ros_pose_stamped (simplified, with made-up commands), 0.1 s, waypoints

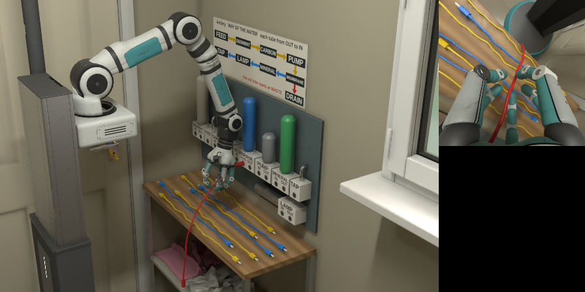R 490 -47 943, -32 -4 -95, 18 98 -10, 38, tips 0 -27 146, 26 -9 146, 15 22 147, -16 22 146, -26 -9 147. Base. Camera -578 -1834 1956, 48 79 -38, 85 -52 -1
pose: {position: {x: 0.4902, y: -0.0474, z: 0.9431}, orientation: {x: -0.096, y: -0.982, z: 0.037, w: 0.160}}
gripper: {position: 0.0377}
thumb: {thumb_x: 0.0000, thumb_y: -0.0271, thumb_z: 0.1464}
index: {index_x: 0.0258, index_y: -0.0086, index_z: 0.1463}
middle: {middle_x: 0.0154, middle_y: 0.0218, middle_z: 0.1467}
ring: {ring_x: -0.0155, ring_y: 0.0217, ring_z: 0.1465}
little: {little_x: -0.0257, little_y: -0.0088, little_z: 0.1468}
base: {forward: 0.0000, left: 0.0000, turn_left: 0.000}

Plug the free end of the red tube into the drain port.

pose: {position: {x: 0.4905, y: -0.0476, z: 0.9413}, orientation: {x: -0.099, y: -0.981, z: 0.040, w: 0.162}}
gripper: {position: 0.0358}
thumb: {thumb_x: 0.0000, thumb_y: -0.0268, thumb_z: 0.1464}
index: {index_x: 0.0253, index_y: -0.0078, index_z: 0.1463}
middle: {middle_x: 0.0144, middle_y: 0.0198, middle_z: 0.1467}
ring: {ring_x: -0.0145, ring_y: 0.0207, ring_z: 0.1465}
little: {little_x: -0.0237, little_y: -0.0078, little_z: 0.1468}
base: {forward: -0.0002, left: 0.0000, turn_left: 0.001}
